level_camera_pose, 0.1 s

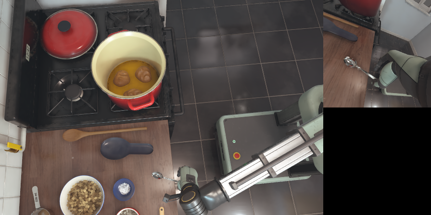R 82 1043 12, -16 97 -16, 21 19 96, 26, tips 14 26 125, 24 67 125, 6 68 125, -10 40 66. Camera 1059, 1 96 29, 100 -1 0
R520761253484597484521519596026t500500500i500500500m500500500r500500500

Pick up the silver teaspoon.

R524762253483584449516553583027r500500499
